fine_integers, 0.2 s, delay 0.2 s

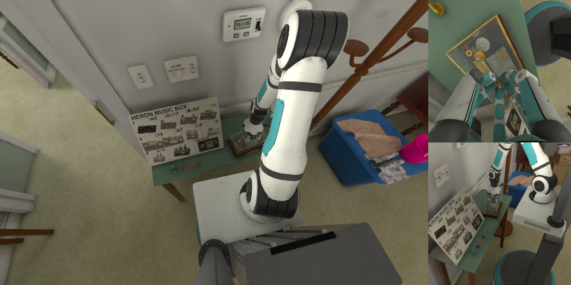R 432 -131 100, 0 0 -100, -26 96 0, 18, tips 0 -17 146, 16 -5 146, 10 14 146, -10 13 146, -16 -5 146. Camera 5 172 915, 46 -10 -88, -21 -98 0
43179,-13056,10042,4195,-31099,39,1765,0,-1714,14624,1630,-505,14581,1005,1371,14569,-992,1299,14630,-1558,-527,14607

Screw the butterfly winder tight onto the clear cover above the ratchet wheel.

43253,-13088,10486,4191,-31097,37,2385,0,-1982,14584,1891,-637,14664,1147,1563,14559,-1220,1604,14642,-1867,-633,14664
